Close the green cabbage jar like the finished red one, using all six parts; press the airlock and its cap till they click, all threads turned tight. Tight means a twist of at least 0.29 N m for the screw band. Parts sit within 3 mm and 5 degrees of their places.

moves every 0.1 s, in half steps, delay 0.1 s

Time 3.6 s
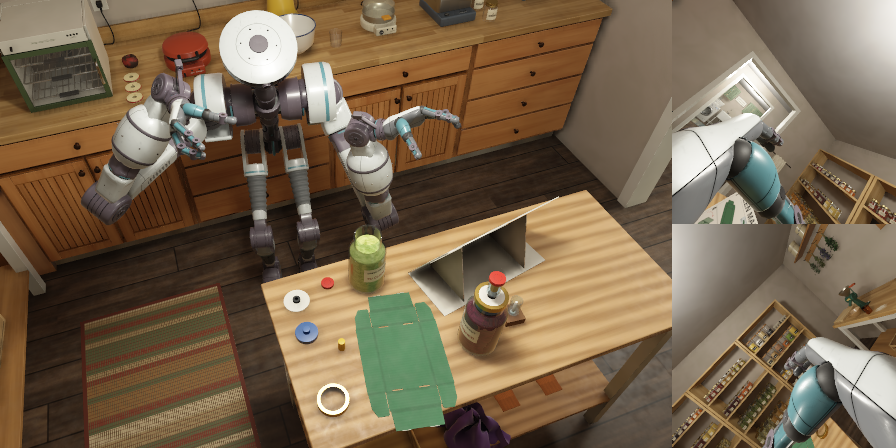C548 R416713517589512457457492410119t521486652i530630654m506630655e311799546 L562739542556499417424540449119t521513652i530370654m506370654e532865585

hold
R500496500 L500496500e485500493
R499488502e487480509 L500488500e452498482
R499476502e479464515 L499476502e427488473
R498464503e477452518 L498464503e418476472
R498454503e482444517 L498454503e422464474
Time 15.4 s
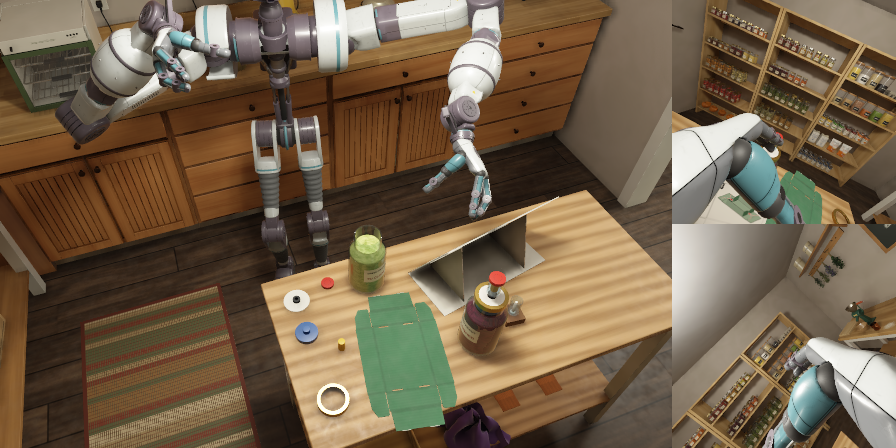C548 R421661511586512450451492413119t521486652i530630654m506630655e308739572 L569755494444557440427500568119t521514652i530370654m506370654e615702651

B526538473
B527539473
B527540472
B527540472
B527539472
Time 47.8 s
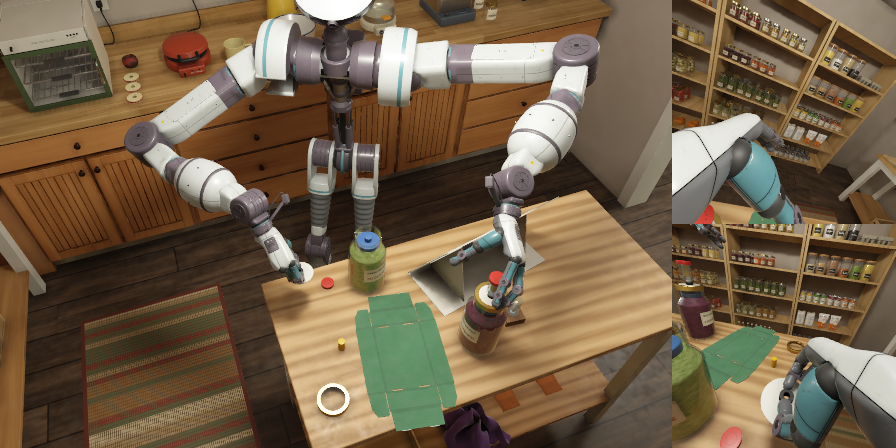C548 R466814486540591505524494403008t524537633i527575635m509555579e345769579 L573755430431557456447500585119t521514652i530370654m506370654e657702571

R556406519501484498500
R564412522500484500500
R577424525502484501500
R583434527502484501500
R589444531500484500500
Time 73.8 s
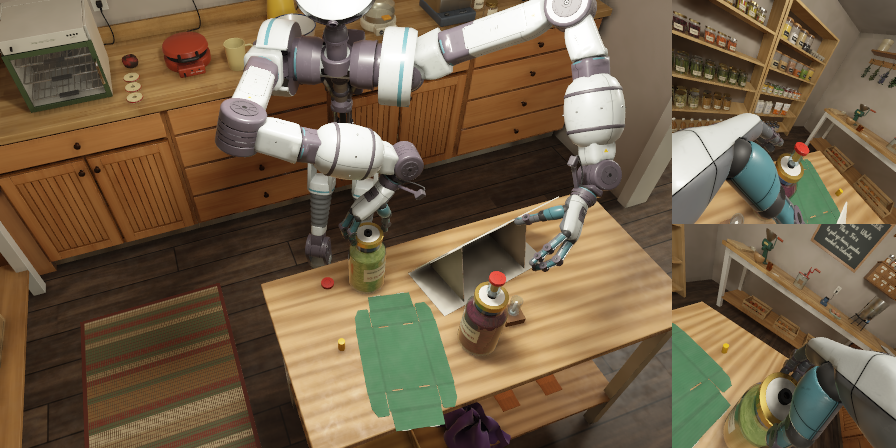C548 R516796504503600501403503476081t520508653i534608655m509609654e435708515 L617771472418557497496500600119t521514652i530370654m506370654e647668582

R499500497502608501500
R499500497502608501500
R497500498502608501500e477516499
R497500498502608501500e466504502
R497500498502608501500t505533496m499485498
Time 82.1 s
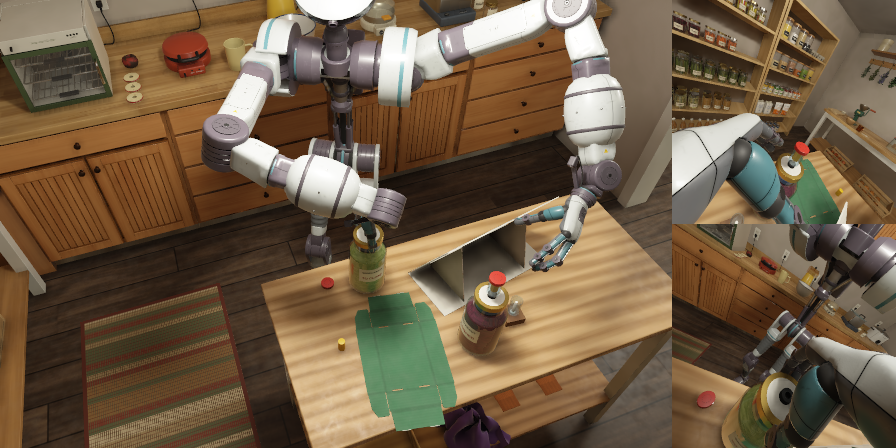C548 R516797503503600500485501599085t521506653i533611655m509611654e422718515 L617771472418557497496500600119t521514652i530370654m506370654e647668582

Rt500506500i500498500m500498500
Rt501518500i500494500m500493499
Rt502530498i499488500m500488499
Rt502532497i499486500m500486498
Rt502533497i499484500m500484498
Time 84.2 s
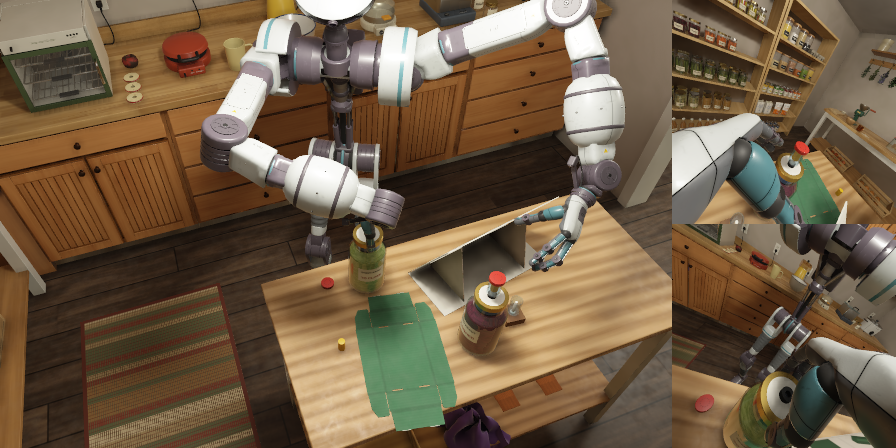C548 R516798503501600499494501600080t522509653i534610654m508609654e421719515 L617771472418557497496500600119t521514652i530370654m506370654e647668582

R497514498502510501500
R498514496502510501500
R498514496500510500500
Rt504531497i498484500
hold
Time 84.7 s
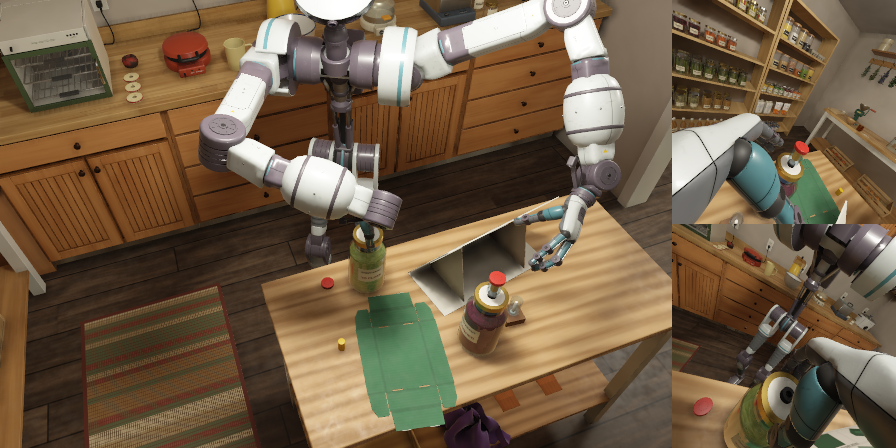C548 R516798503501600499499501600080t519509653i534609654m509609654e420719515 L617771472418557497496500600119t521514652i530370654m506370654e647668582

R499512497502504501500
hold
hold
R499512497500506500500
R499514497500510500500
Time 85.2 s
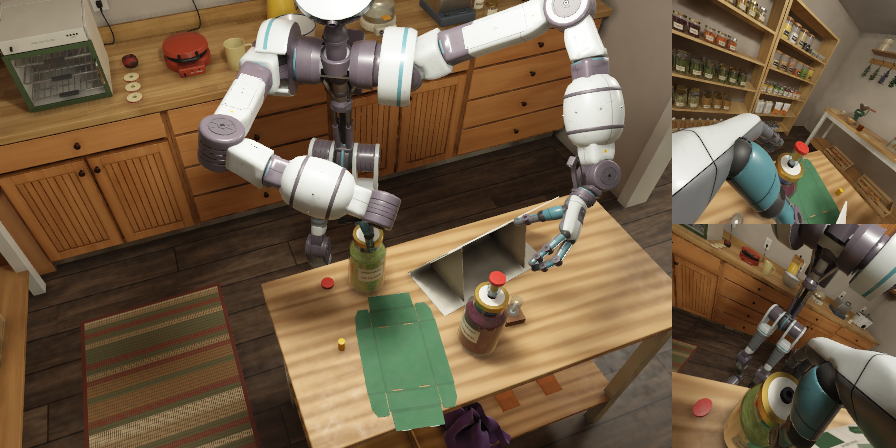C548 R516798503501600499500501600080t517509653i535609654m509609654e420719515 L617771472418557497496500600119t521514652i530370654m506370654e647668582

R499514497500512500500
R501512498500512500500t508531497
R501512498500514500500
R501512498502514501500t511531497
hold
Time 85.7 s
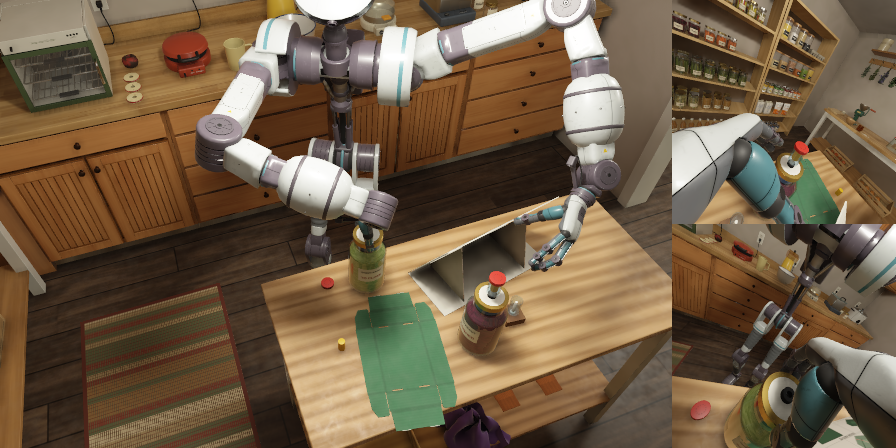C548 R515798503501600499507501600080t515509652i535609655m510609654e418719516 L617771472418557497496500600119t521514652i530370654m506370654e647668582

hold
R499506497t510524499i498488500m499487499
R499500497t503508500i499496500m500496500
Rt500499500i500501500m500501500
R499500497
Rt500499500
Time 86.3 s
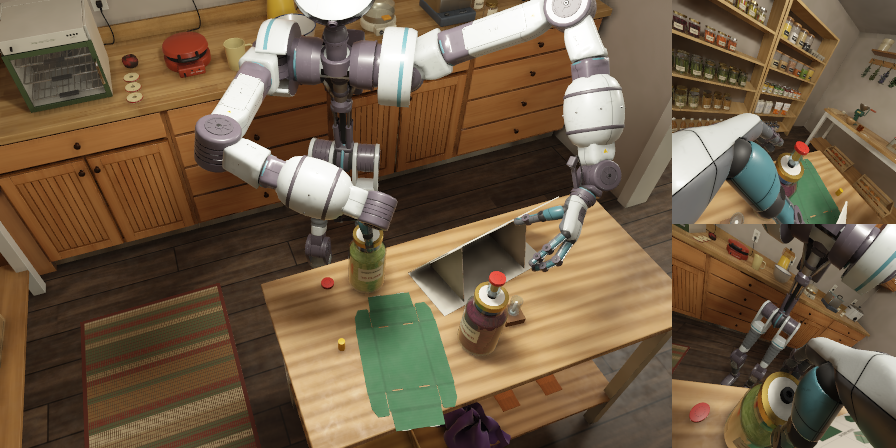C548 R516798503501600499509501600082t514508652i536610655m510611654e417719516 L617771472418557497496500600119t521514652i530370654m506370654e647668582

R501498498i499500500m499500500
R501484498t500497500i500502500m500502500
R501468498t503492500i499507500m500506500
R500454500t505489501i499511500m500510500
R500452500t506491501m500509500
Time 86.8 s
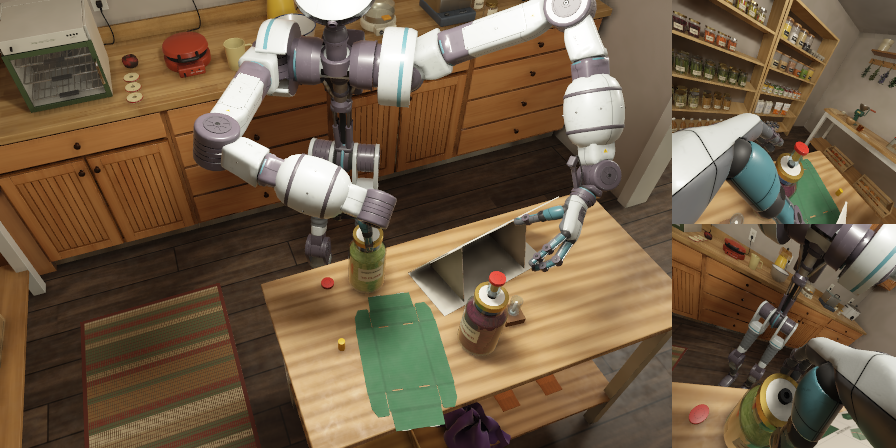C548 R516794503501600499511501599089t514504652i535613655m510614654e417717516 L617771472418557497496500600119t521514652i530370654m506370654e647668582

R500458500t505496501i499503500m499504500
R500468500500500500500t503500500i499498500m500499500
Rm500497500
R500496500
hold
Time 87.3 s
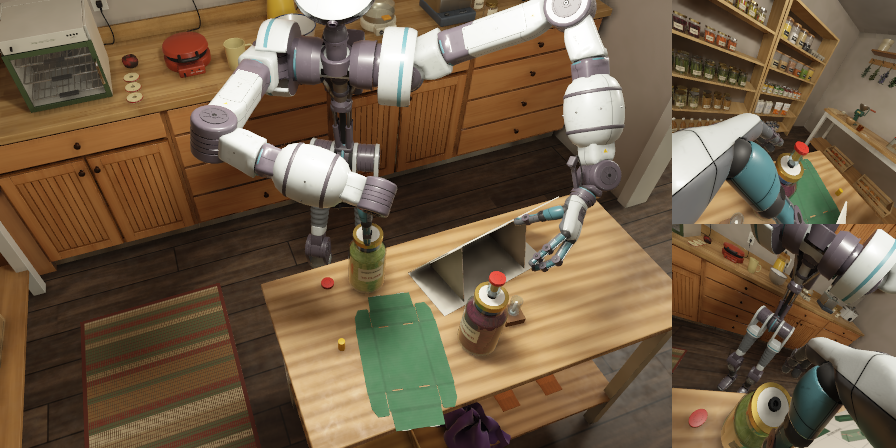C548 R515785503501600499511501599103t521497653i534620655m509621654e416713517 L617771472418557497496500600119t521514652i530370654m506370654e647668582

hold
hold
Li499500500m500508500
Li496500500m500539493
Li493500499m501567467
Li493500499m502562446
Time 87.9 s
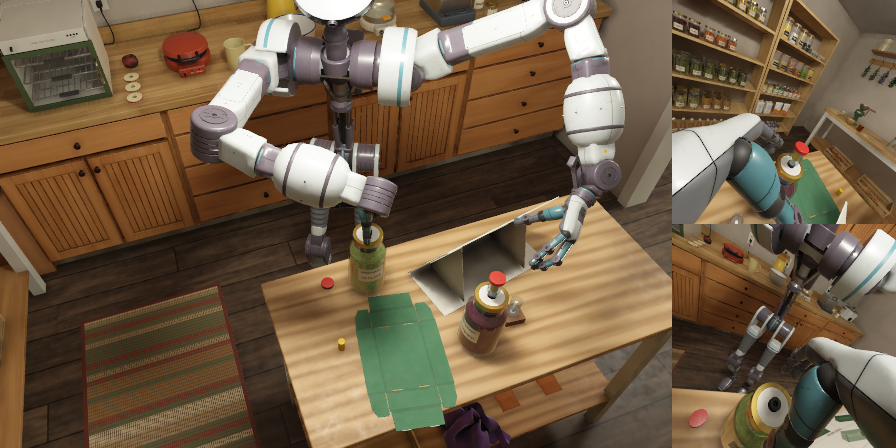C548 R515785503501600499511501599103t521497653i534619655m509620654e416713517 L617771472418557497496500600110t521514652i527371653m506395652e647668582

Lm502535452
Lm501510475
Lm501503491
Lm500501493
hold
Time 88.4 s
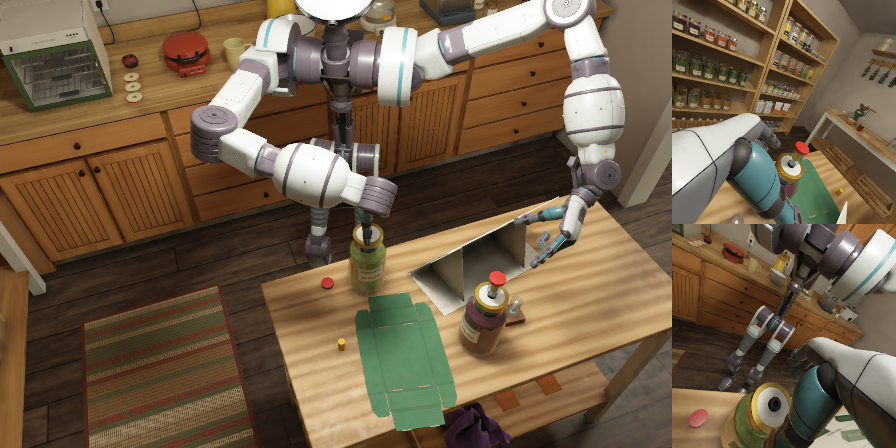C548 R515785503501600499511501599103t521497653i534619655m509620654e416713517 L617771472418557497496500600086t521514652i522371653m508445598e647668582

R500498500 L500500500t500499500i500508502m500500497
R496478500 L507492497t500495501i500512502
R489454498 L513486494t500492501i500514501
R479440499493490500500e488452511 L521506490500504496500t500490501i500512500
R473442502487476501500 L526538486501506491500t500490500i500510500
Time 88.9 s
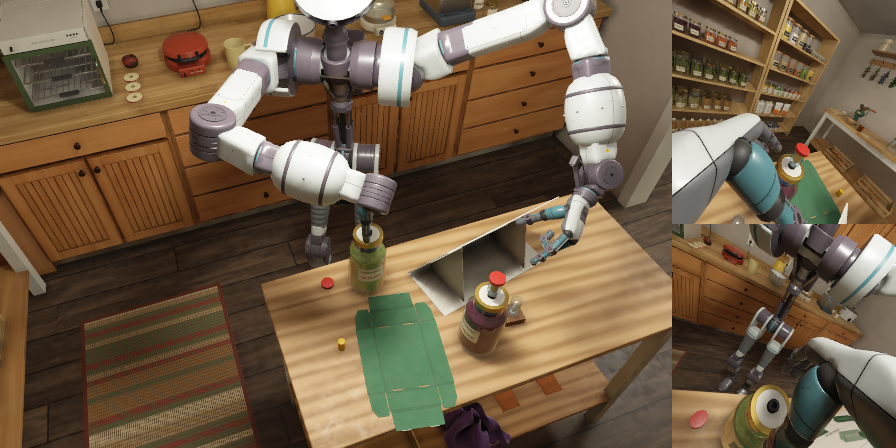C548 R515781503501600499511501599103t521497653i534619655m509620654e415710517 L618770471418557497496500600075t522509653i522383655m508446593e646667582

R469446500485468502500 L529564485499508490500t500490500i500510500
R469450497483466504500 L531572484498508489500t500489500i500511500
R466452497483466504500 L529578485499508487500t500489500i500511500
R464452501482464503500 L523576486499508487500t500489500i500505500
R458454502482464503500 L518576490499508487500t500489500i500505500
